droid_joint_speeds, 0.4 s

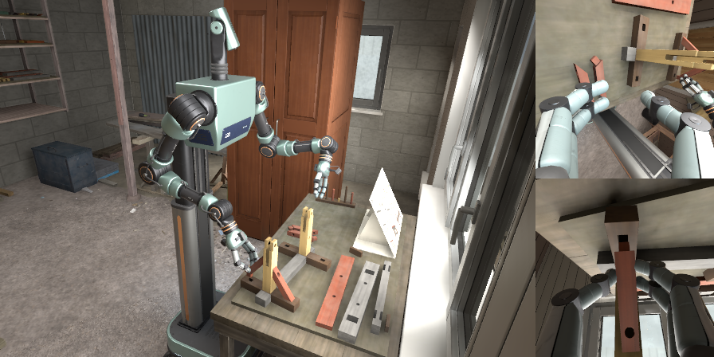R joints -43 -5 121 -10 -42 -80, 314 -243 108, 58 -10 -81, 16 99 0, 16, tips 0 -16 145, 12 18 147, -12 18 146. L joints 1 26 107 63 -98 100, 421 213 234, 2 -59 -81, -9 -81 59, 38, tips 0 28 145, 12 -28 147, -12 -27 147. Torso joints 879. Base. Camera 781 -1169 915, -37 84 -40, 91 41 3

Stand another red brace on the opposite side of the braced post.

[0.01, 0.03, -0.02, 0.02, 0.01, 0.02, 0.99, 0.000, 0.000, 0.000, 0.000, 0.000, 0.000, 0.000, 0.000, 0.000, 0.00, 0.00, 0.00, 0.00, 0.00, 0.00, 0.70, 0.000, 0.000, 0.000, 0.000, 0.000, 0.000, 0.000, 0.000, 0.000, 0.000, 0.000, 0.000, 0.000]
